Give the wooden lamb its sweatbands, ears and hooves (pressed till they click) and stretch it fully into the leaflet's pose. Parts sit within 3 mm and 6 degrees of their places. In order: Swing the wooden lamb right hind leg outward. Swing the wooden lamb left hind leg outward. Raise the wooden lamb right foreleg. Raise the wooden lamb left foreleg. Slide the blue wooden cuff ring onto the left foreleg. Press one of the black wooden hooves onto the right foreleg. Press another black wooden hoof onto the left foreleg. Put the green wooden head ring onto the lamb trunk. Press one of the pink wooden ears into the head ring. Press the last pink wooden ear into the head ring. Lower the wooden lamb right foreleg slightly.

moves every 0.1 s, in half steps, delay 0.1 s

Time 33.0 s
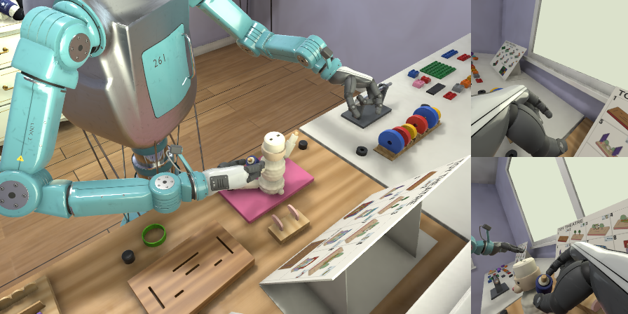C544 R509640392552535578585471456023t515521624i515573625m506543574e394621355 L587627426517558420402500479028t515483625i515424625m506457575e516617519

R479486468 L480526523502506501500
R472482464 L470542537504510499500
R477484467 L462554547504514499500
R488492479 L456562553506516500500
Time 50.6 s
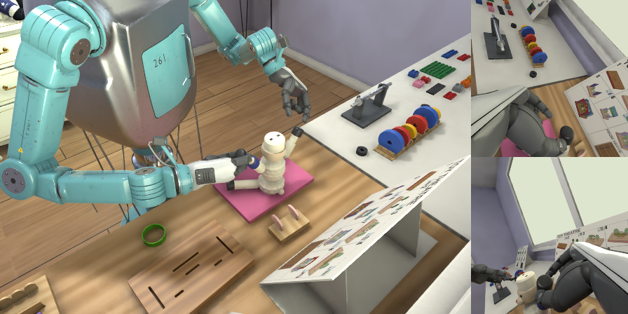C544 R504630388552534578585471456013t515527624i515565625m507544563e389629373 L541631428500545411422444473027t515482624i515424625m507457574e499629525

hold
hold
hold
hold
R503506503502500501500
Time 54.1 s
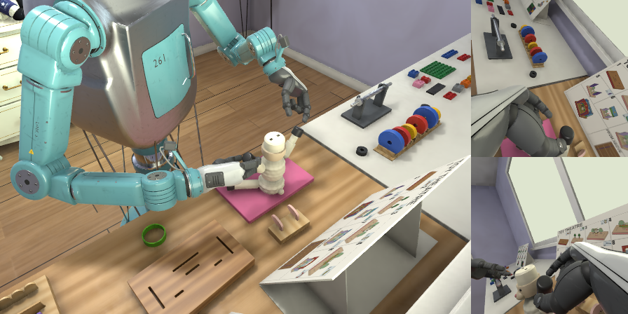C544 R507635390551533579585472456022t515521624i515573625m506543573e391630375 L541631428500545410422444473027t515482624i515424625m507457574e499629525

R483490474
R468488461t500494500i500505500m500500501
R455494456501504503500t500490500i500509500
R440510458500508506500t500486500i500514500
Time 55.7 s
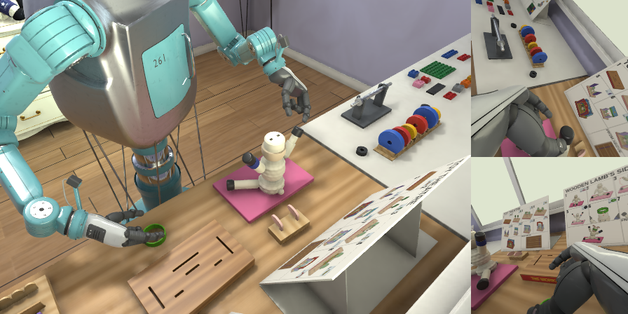C544 R446661361564553555567496426051t515502624i515591625m506543574e357610401 L541631428500545410422444473027t515482624i515424625m507457574e499629525

R443530480499512510500
R466518487500506506500
R487508496
R498502499
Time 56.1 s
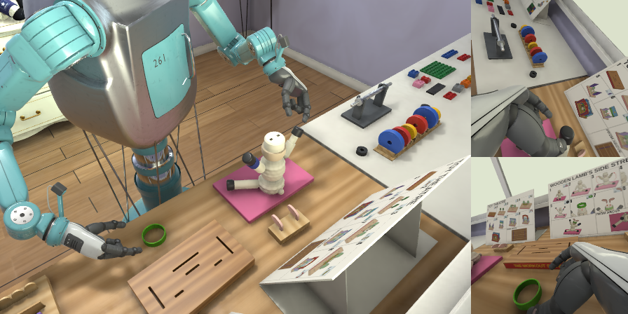C544 R435667357565557550561500421051t515502624i515591625m506543574e356607404 L541631428500545410422444473027t515482624i515424625m507457574e499629525

hold
hold
R511508506t500504500i500497500
R521516513t500509501i500492501m500500498
R529522520t500504500i500497500m500501500
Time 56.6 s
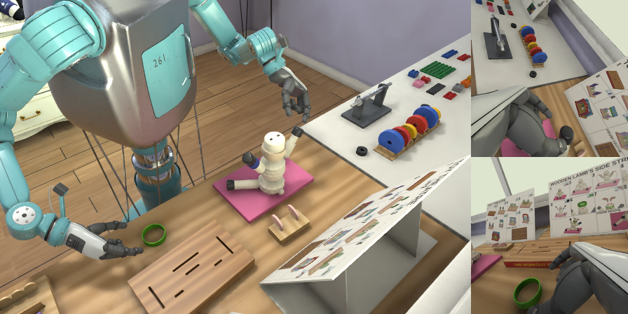C544 R437669358565557551561500421046t515505624i515588626m506543574e357609405 L541631428500545410422444473027t515482624i515424625m507457574e499629525

R535524522t500499500i500501500e513516506
R533524521m500500501e512514502
R526522519e510512501
R522518515e508510501
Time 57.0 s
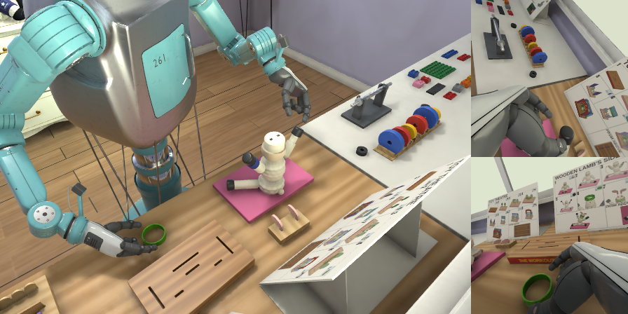C544 R444674363565557551562500421047t515505624i515589626m506544574e360612405 L541631428500545410422444473027t515482624i515424625m507457574e498628525

R519516514e503506497
Re501502496
hold
R500500500
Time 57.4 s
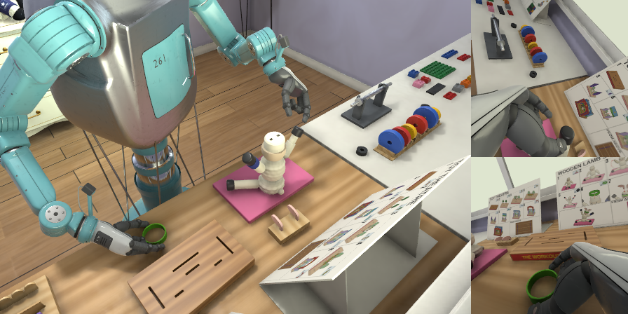C544 R446676365565557550561500421047t515505624i515589626m506543574e360613405 L541630428500545410422444473027t515482624i515424625m507457574e499629525

Rt500503500i500498500
Rt500506500i500492500
Ri500490500
Rt500505500i500496500
Rt500504500i500496500
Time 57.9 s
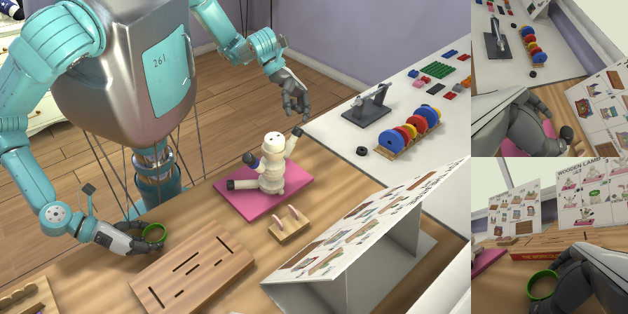C544 R446676365565557550561500421039t515510624i515582626m506543574e360613405 L541631428500545410422444473027t515482624i515424625m507457574e499629525

hold
Rt501509500i501489499m500500497
Rt501515499i501484498
Rm500500497
Rt501517498i502484498m500500497
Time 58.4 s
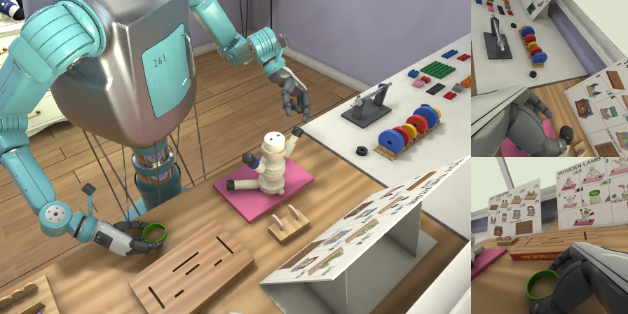C544 R446676365565557550561500421036t515511624i515580625m506544571e360613405 L541631428500545410422444473027t515482624i515424625m507457574e499629525

Rt501517498m500500497
Ri502483498m500500497
Rm500500497
R500496500
R502480501m500500497
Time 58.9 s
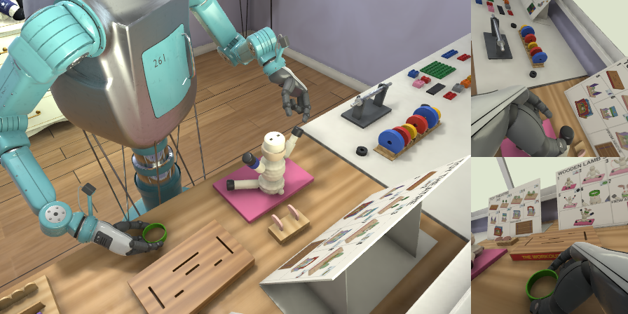C544 R446676365565557551561500421036t515511624i515580626m506544567e360613405 L541631428500545410422444473027t515482624i515424625m507457574e499629525

R504462499
R518450497500498500500m500500497
R538442493500496500500e480476452
R560438490500492500500e486478420
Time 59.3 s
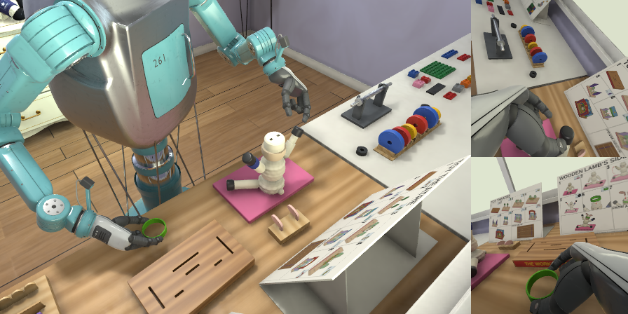C544 R449668364564558551562500422036t515511624i515580626m506544564e356608400 L541631428500545410422444473027t515482624i515424625m507457574e499629525

R575436488501488498500m500501499e495480396
R581434488501488498500e512482382
R584434487500488500500e524486386
R584432487500488500500e539500403
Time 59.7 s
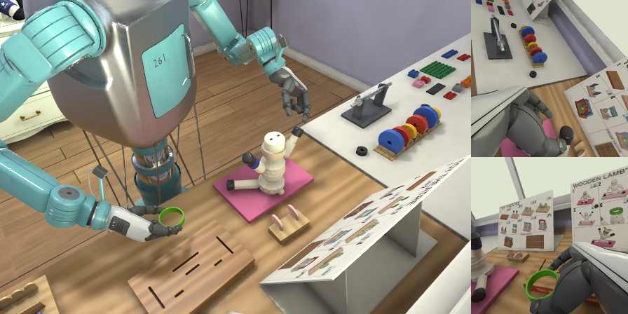C544 R463656362560557556568500427036t515511624i515580626m506544563e356605382 L541631428500545410422444473027t515482624i515424625m507457574e499629525

R584432487500488500500
R584432487500488500500
R584434487501488498500
R581434488501488498500
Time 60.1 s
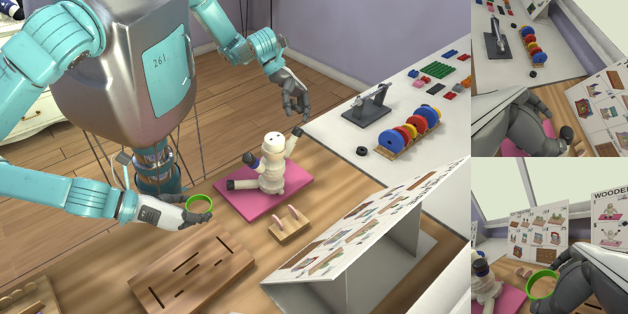C544 R483639359554558562575500434036t515511624i515580626m506545563e370608359 L541631428500545411422444472027t515482624i515424625m507457574e499629525

R581436490500488500500
R578440499500488500500
R572448512500488500500
R564460531500488500500
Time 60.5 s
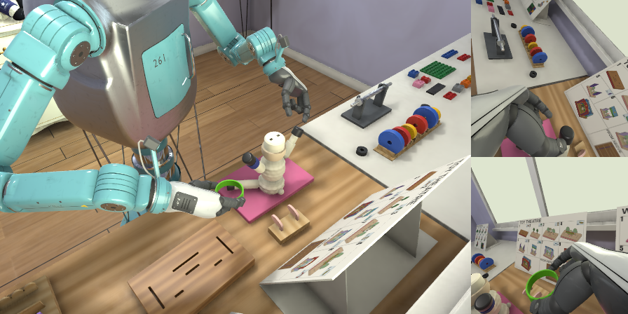C544 R500626359547558567581500442036t515511624i515580626m506545563e387608346 L541631428500545411422444472027t515482624i515424625m507457574e499629525

R559470546500490500500
R551480564500488500500
R544488581501488498500
R540494592501488498500
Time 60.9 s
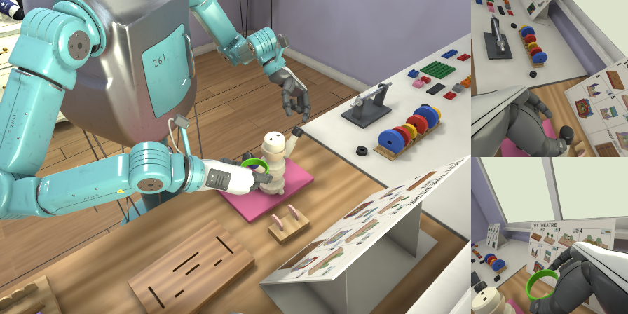C544 R512621370541558570586500449036t515511624i515580626m506545563e402613344 L541631428500545411422444472027t515482624i515424625m507457574e499629525

R538498598500488500500
R538500598500488500500
R537500594500488500500
R531500581500488500500
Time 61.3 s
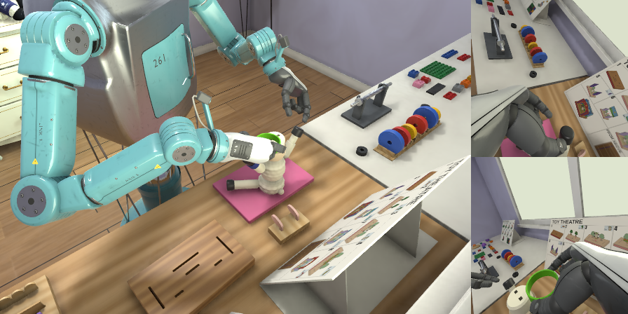C544 R519620389536558574590500456036t515511624i515580626m506545563e413620349 L541631428500545411422444472027t515482624i515424625m507457574e499629525

R524504562500492500500
R514516536500496500500
R504526514
R499520502
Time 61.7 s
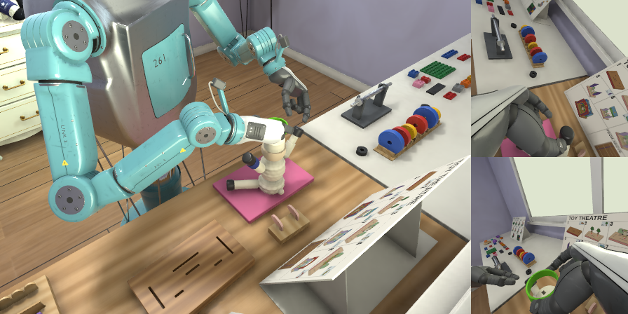C544 R524622403531558576592500462036t515511624i515580626m506545563e423625355 L541631428500545410422444473027t515482624i515424625m507457574e499629525

hold
hold
hold
R501508498
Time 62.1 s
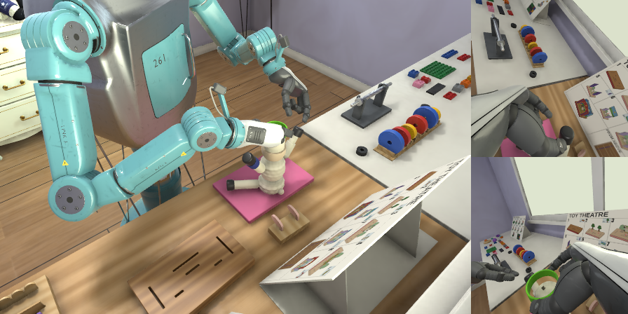C544 R524624403531558576592500462036t515511624i515580626m506545563e422626356 L541631428500545410422444473027t515482624i515424625m507457574e499629525

R501516496501500503500
R501518496
R501516498
R500518500
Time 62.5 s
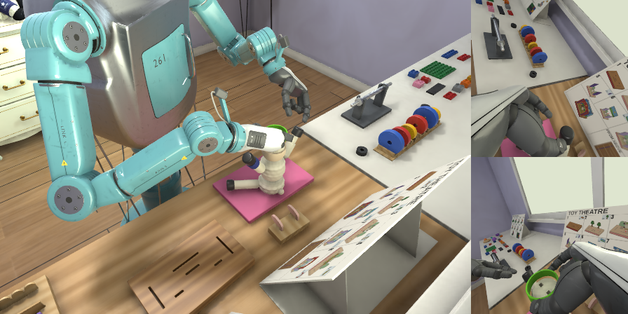C544 R524628402530558576592502462036t515511624i515580626m506545563e421626356 L541631428500545410422444473027t515482624i515424625m507457574e499629525

R500522500
R500524500
R498524499t502517498
R500518500
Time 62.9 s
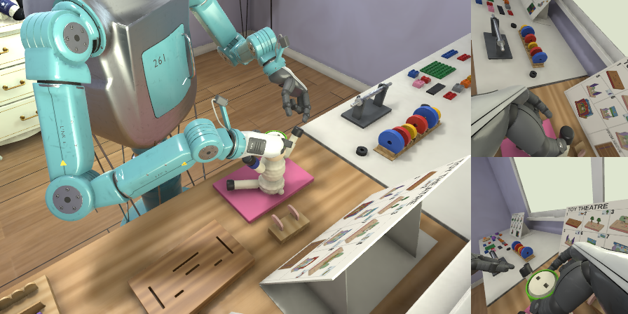C544 R524632402530558576592502462036t515511624i515580626m506545563e419626357 L541631428500545410422444473027t515482624i515424625m507457574e499629525

R500512500
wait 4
Rt500508499i500491499
Rt499500500i499500500
Rt500499500i500501500
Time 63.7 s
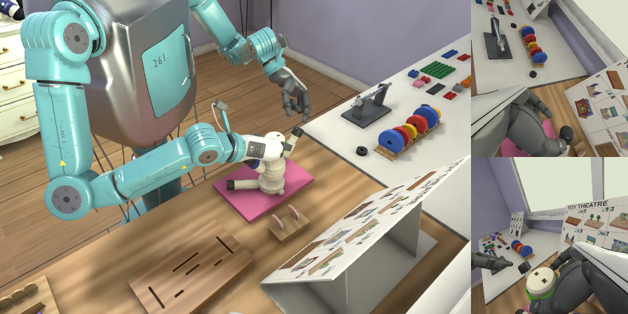C544 R524634402530558576592501462037t516511624i515580626m506545563e418627357 L541631428500545410422444473027t515482624i515424625m507457574e499629525

Rt500499500i500502500
Rt500498500i500502500
Rt500498500i500503500
Rt500495500i500506500m500499504
Rt500497500m500498507
Rm500499509
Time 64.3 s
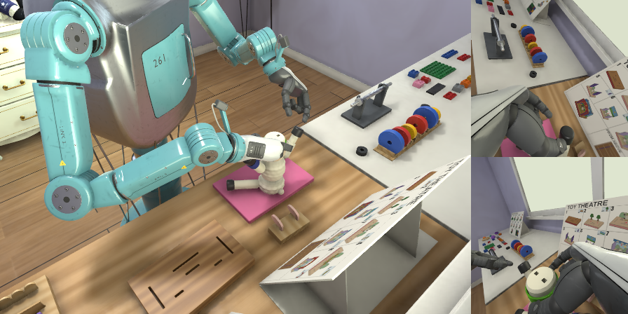C544 R524634402530558576592502462044t515506624i515586626m506544565e418627357 L541631428500545410422444473027t515482624i515424625m507457574e499629525

hold
Rm500501504
Rm500501502
Rm500500502
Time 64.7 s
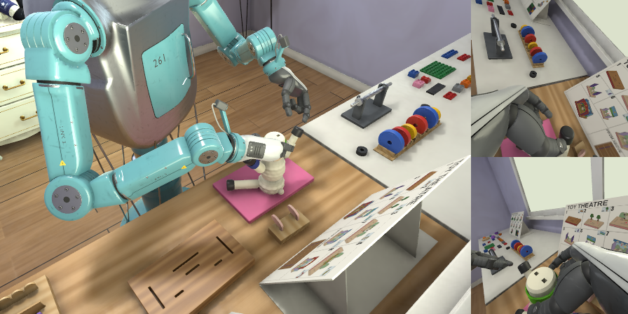C544 R524634402530558576592502462046t516505624i515588626m506544574e418627357 L541631428500545410422444473027t515482624i515424625m507457574e499629525

hold
hold
R495488484t500497500i500503500 L487510500498502493500
R487476467t500503500i500498500 L473522498497506482500
R485466453498498499500t500509500i500492500 L461530496498510474500
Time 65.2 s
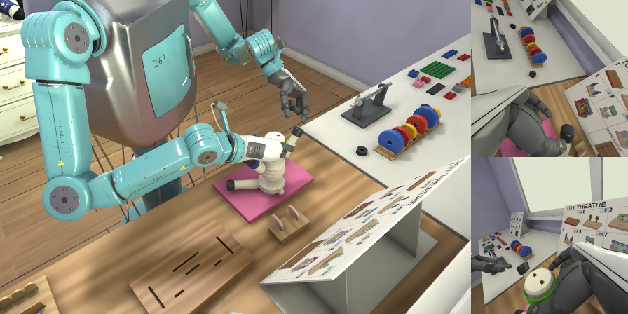C544 R523632400530558576592502462048t515504624i515590626m506543574e418626356 L540632428500544410419447474027t515482624i515424625m507457574e497629526

R487464448494496500500t500512500i500489500 L453534496497512470500
R501468450482492498500t500511500i500489500 L451538495497512470500
R513476454472486495500t500510500i500488500 L453538496497510470500e449508530
R520480456468484494500t499509500i500488500 L453538496495510469500
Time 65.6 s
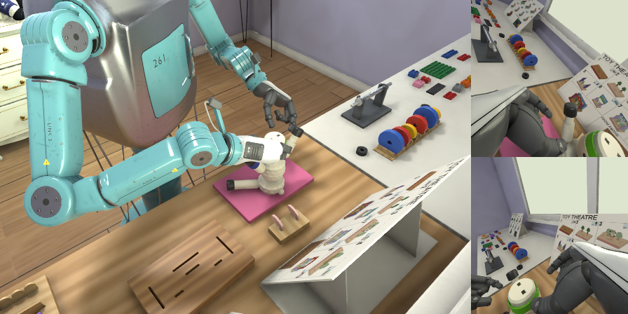C544 R522625388527566570595496468027t516517624i515576626m506543574e419617346 L529640427503542409407469483027t515482624i515424625m507457574e484632533

R522480459466484495500t500509500i500494500 L451538495495512469500
R521484460464484495500t500508500i500494500 L451538497497512470500
R518488462464484495500t500502499i500494499 L453538498497510470500
R517494467466484495500t500500499i500497500 L461532496496510473500
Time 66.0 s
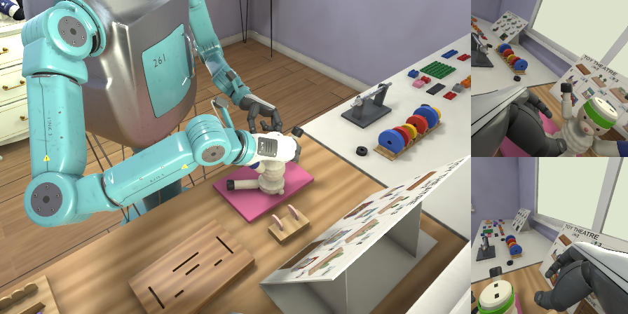C544 R527622379522581554597485482014t515527624i515567626m506543574e425610340 L519649426504539408401491491027t515482624i515424625m507457574e471634537

R513500473466484495500t500501499i500497499 L470524497498508480500
R509510478466484495500t500508499i501493498m500500498 L484514499499504489500e480502502
R505518483466484495500t500502501i499500500m500501500
R502524488466484494500t500501500i500497500
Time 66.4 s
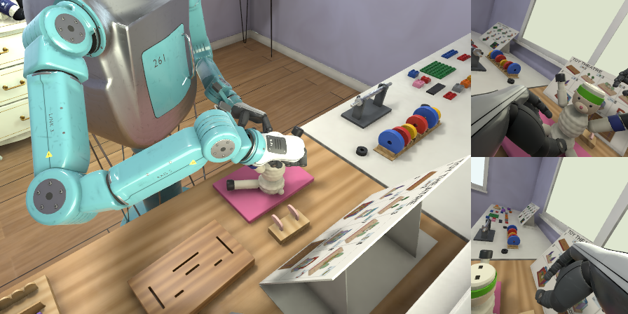C544 R529625373520592534598479499007t515530623i516561624m506543573e429607338 L514652425504537407400500495027t515482624i515424625m507457574e466634538

R497530495466484494500t500498501i500504501m500500501 L500500500
R494538500464484495500i500502500
R492546504466484495500
R489550507466484495500
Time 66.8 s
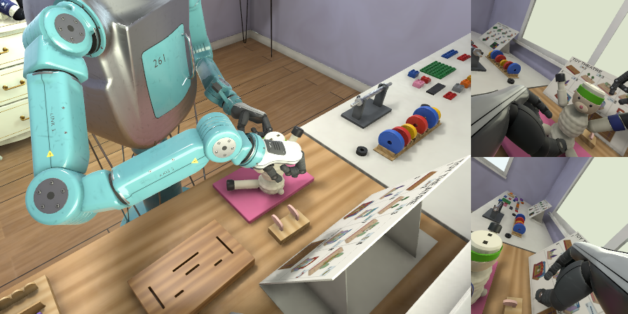C544 R528633372521597512596477516011t515528624i516565625m506544574e428607338 L514652425504537407400500495027t515482624i515424625m507457574e466634538

R489550507466484495500
R489552507466484495500
R489552509466484494500
R487552508466484494500
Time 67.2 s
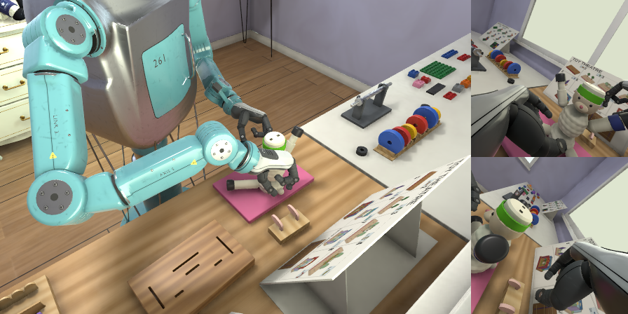C544 R526644372525596490592480533011t515528624i515565625m506544574e426610340 L514652425504537407400500495027t515482624i515424625m507457574e466634537

R487552507466484495500
R489552507466484495500
R489552507466484495500
R488546505470486495500
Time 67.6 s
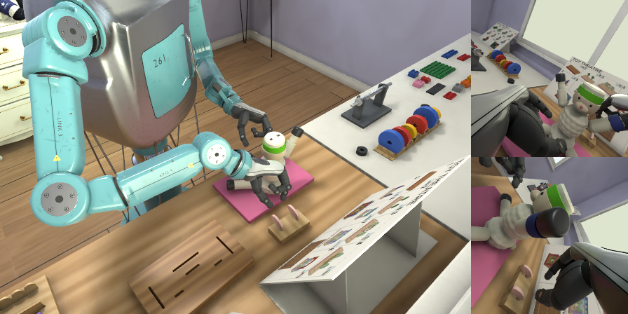C544 R523655373531590469587487548011t515528624i515565625m506544574e424614343 L514652425504537407400500495027t515482624i515424625m507457574e466634538

R491536503476488497500
R495522503486494498500
hold
hold
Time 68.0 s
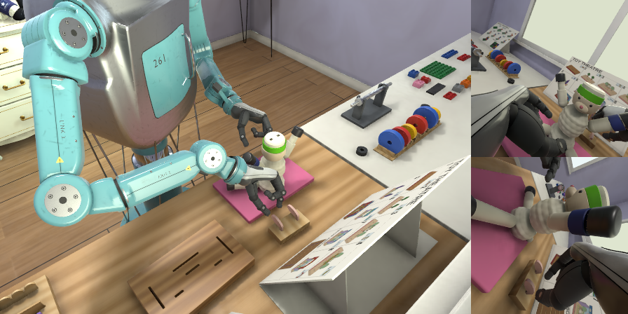C544 R522660373535585461584491554011t515528624i515565625m506544574e422616344 L514652425504537407400500495027t515482624i515424625m507457574e466634538

hold
R506514494t500501500i500499500
R514528488500498500500t500505499i500497500m500500499
R517534485t500503500i500499500m499500500
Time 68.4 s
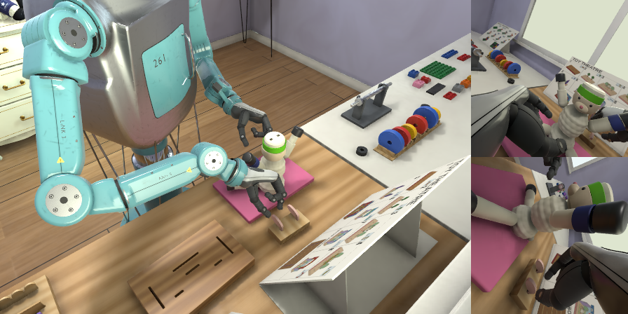C544 R524663372535585461583491554010t515530624i516564625m506544574e423616345 L514652425504537407400500495027t515482624i515424625m507457574e466634538

R517534485500498500500m499500500
R515530486t500505499i500496499m500500499
R512526487t500501500i500499500m501500500
R507516492t500505499i500496499m501500499
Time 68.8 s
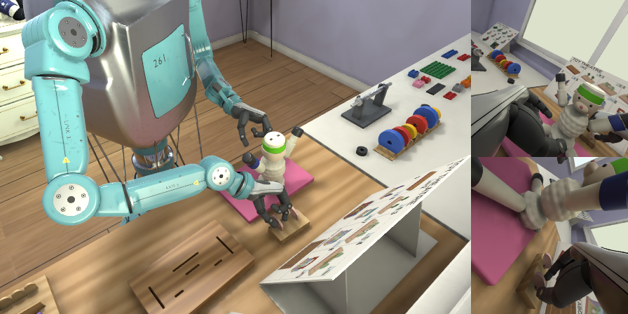C544 R527669369535585461583491555004t515534624i516561625m506543573e425617346 L514652425504537407400500495027t515482624i515424625m507457574e466634537

Rt500499500i500502500m500500501
Rt500497501i500501501
Rt500500501i500501501
Rt500503501i500498501
Rt500505500i500495500
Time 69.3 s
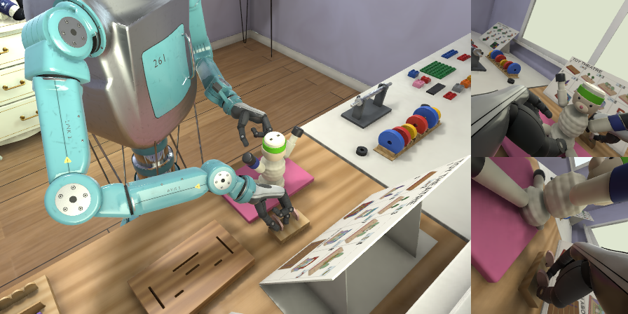C544 R527670368535585461583491555005t515533625i516562625m506543574e425617346 L514652425504537407400500495027t515482624i515424625m507457574e466634537

Rt500506500i500495500
Rt500506500i501494500
Rt500505500i501495500
Rt500502499i500498499
